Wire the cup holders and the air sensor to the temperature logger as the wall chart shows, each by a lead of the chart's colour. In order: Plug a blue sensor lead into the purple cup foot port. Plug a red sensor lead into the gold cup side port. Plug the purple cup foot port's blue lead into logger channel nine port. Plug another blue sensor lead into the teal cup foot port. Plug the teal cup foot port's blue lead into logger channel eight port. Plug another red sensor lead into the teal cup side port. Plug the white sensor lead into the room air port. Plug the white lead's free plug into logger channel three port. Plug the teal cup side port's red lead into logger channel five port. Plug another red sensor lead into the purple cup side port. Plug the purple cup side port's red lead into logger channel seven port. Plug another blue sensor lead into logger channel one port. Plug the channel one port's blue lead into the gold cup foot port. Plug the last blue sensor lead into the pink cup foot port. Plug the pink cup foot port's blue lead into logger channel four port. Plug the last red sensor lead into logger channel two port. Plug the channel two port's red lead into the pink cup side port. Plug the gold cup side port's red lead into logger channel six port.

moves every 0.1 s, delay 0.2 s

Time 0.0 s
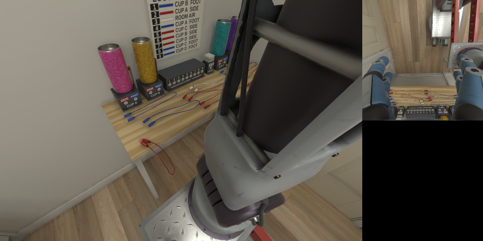C548 R612537300500600500421500438126t518426647i518574647m482574647r482426647e522465271 E462548

hold
R500504500t500504500i500496500m500496500r500504500
R500509500t500507500i500493500m500493500r500507500
R500510500t500510500i500490500m500490500r500510500
Rt500510500i500490500m500490500r500510500
Rt500508500i500490500m500490500r500510500
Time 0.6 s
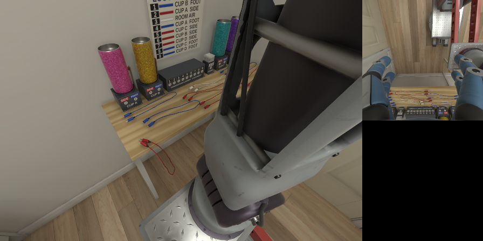C548 R612540300499600500421500438117t518434647i518566647m482566647r482434647e523465271 E462548

Rt500506500i500490500m500490500r500510500
Rt500505500i500489500m500489500r500511500
Rt500506500i500489500m500489500r500511500 B500500499
Rt500507500i500489500m500489500r500511500 B501500490
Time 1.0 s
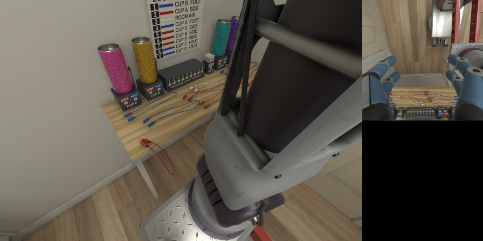C548 R612540300499600500421500438095t518443647i518554647m482554647r482446647e523465271 E462548

Rt500508500i500489500m500489500r500511500 B504500475
Rt500508500i500489500m500489500r500511500 B507500457
Rt500508500i500489500m500489500r500511500 B509500442
Rt500508500i500489500m500489500r500511500 B510501432
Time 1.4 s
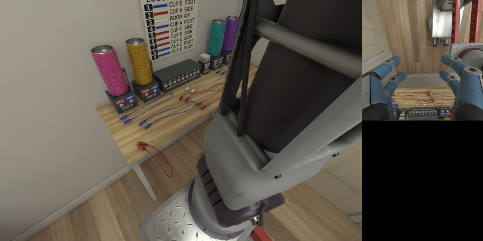C548 R612540300500600500421500438072t518452647i518540647m482540647r482460647e523465271 E462548

Rt500508500i500488500m500488500r500512500 B511501427
Rt500509500i500488500m500488500r500512500 B511502427
Rt500510500i500489500m500489500r500511500 B510502432
Rt500511500i500494500m500494500r500506500 B508502442
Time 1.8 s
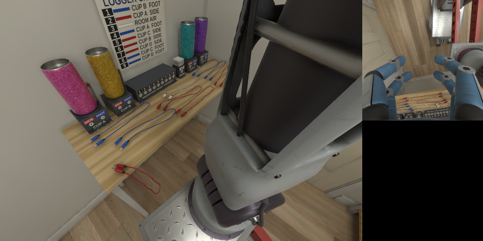C548 R612540300499600500421500438048t518463647i518527647m482527647r482473647e523465270 E462548

Rt500511499i500496499m500496499r500504499 B506502455
Rt500511499 B503502472
Rt500505498i500490497m500490497r500510497
Rt500499500i500500501m500500501r500500501
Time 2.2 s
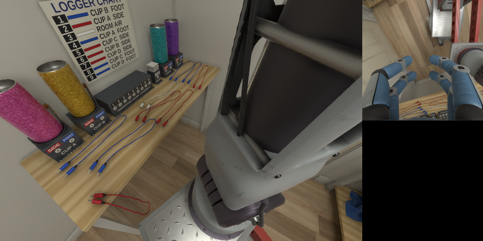C548 R612540300499600500421500438028t518477646i518520646m482520646r482480646e523465271 E462548

Rt500501501i500501501m500501501r500499501
Rt500505499i500494498m500494498r500506498
Rt500499500i500502500m500502500r500498500
Rt500501500
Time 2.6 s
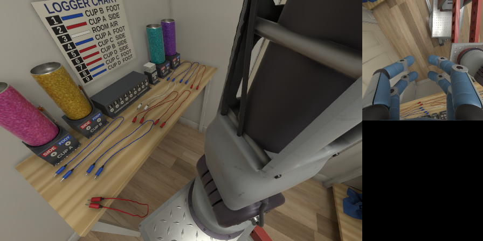C548 R612540300499600500421500438022t518479646i518517646m482517646r482483646e523465271 E462548

hold
hold
E504499
E523495
E555488
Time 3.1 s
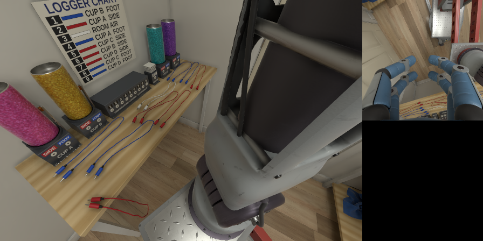C548 R612540300500600500421500438023t518480646i518519646m482519646r482481646e523465271 E462548

E589480
E612474
E617473
E602477
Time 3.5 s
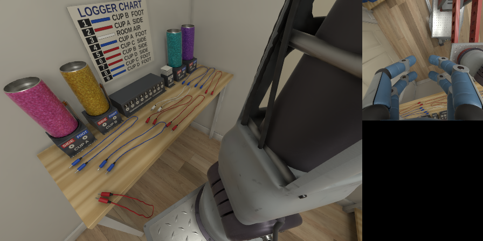C545 R625541273500600500410500457023t518480646i518519647m482519647r482481647e531466264 E475545

E570484
hold
hold
hold
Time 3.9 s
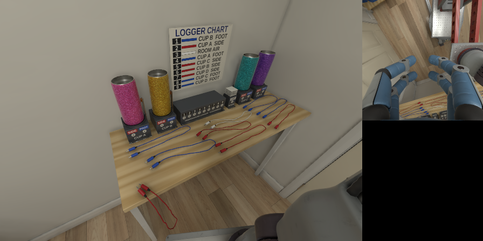C540 R632543221500600500400500496023t518480646i518519647m482519647r482481647e543468249 E498540

hold
hold
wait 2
B507502498
B520508494
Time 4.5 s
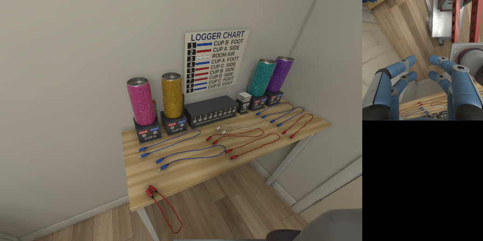C539 R632543216500600500400500499023t518480646i518519647m482519647r482481647e543468248 E500539

B535515489
B546520486
B550521484
B547521485
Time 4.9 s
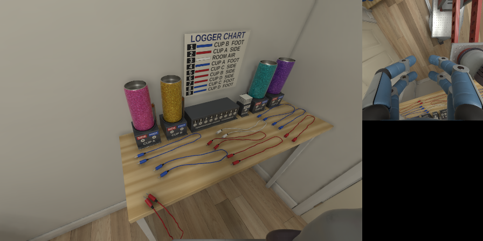C539 R632543216500600500400500499023t518480646i518519647m482519647r482481647e544468245 E500539

B537517488
B521510493
hold
hold
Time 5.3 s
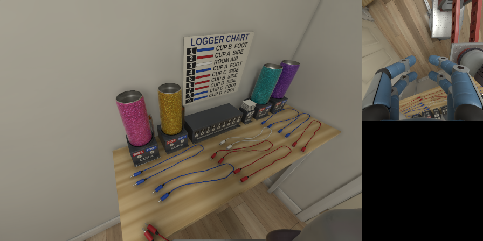C540 R632543216500600500400500499023t518480646i518519647m482519647r482481647e543468248 E500539

hold
hold
hold
hold
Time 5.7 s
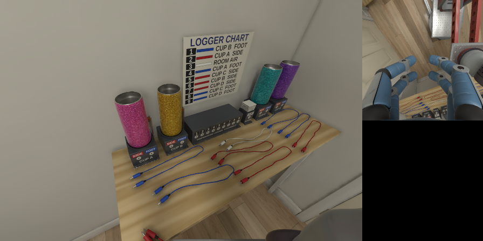C539 R632543216500600500400500499023t518480646i518519647m482519647r482481647e543468248 E500539

hold
hold
hold
R500500512500495500500
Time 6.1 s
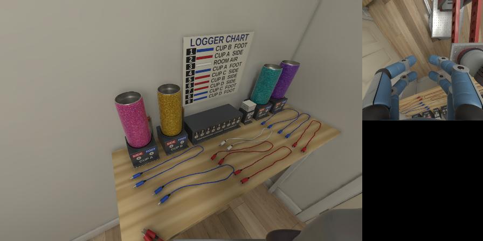C539 R632543216500600500400500499023t518480646i518519647m482519647r482481647e543468248 E500539

R501500525500488500500
R502500540500481500500
R503500548500478500500
R502501554500477500500
